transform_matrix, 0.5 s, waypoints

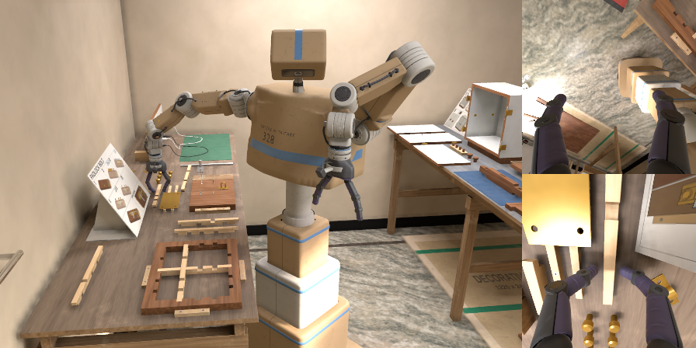R 165 -728 18, 0 0 -100, 77 -64 0, 32, tips 0 -24 146, 0 24 147. L 285 374 310, 0 0 -100, 0 -100 0, 126, tips 0 75 146, 0 -74 147. Base. Camera 1260 1052 849, -66 -66 -35, -70 71 -1
right matrix: 0.640 0.768 -0.002 0.165 0.768 -0.640 0.001 -0.728 -0.001 -0.002 -1.000 0.018; gripper: 0.032; thumb: 0.000 -0.024 0.146; index: 0.000 0.024 0.147
left matrix: 1.000 -0.001 -0.003 0.285 -0.001 -1.000 0.000 0.374 -0.003 0.000 -1.000 0.310; gripper: 0.126; thumb: 0.000 0.075 0.146; index: 0.000 -0.074 0.147
base: 0.000 0.000 0.000

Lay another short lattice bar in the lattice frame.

right matrix: 0.640 0.768 -0.002 0.165 0.768 -0.640 0.000 -0.728 -0.001 -0.002 -1.000 0.018; gripper: 0.013; thumb: 0.000 -0.015 0.146; index: 0.000 0.013 0.147
left matrix: 1.000 -0.001 -0.004 0.285 -0.001 -1.000 0.000 0.374 -0.004 0.000 -1.000 0.310
